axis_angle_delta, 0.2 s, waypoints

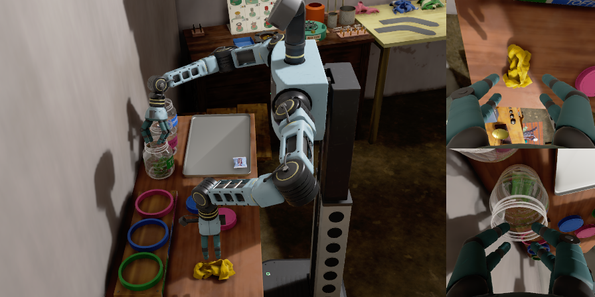R 580 -136 167, 12 44 -89, -97 26 0, 33, tips 19 -24 131, 19 25 131, -19 25 131, -19 -25 131. L 334 383 115, 0 0 -100, 6 -100 0, 66, tips 19 41 131, 19 -41 131, -19 -41 131, -19 41 131. Base. Camera 204 1459 1272, 6 -81 -59, -100 -3 -6

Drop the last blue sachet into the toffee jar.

right position: -0.6 -0.1 1.6; rotation: -0.82 0.38 -0.42 0.9; gripper: 3.2; thumb: 0.0 0.0 0.0; index: 0.0 0.0 0.0; middle: 0.0 0.0 0.0; ring: 0.0 0.0 0.0
left position: 0.0 0.0 0.0; gripper: 6.7; thumb: 0.0 0.0 0.0; index: 0.0 0.0 0.0; middle: 0.0 -0.1 0.0; ring: 0.0 0.0 0.0
base: 0.0 0.0 0.0
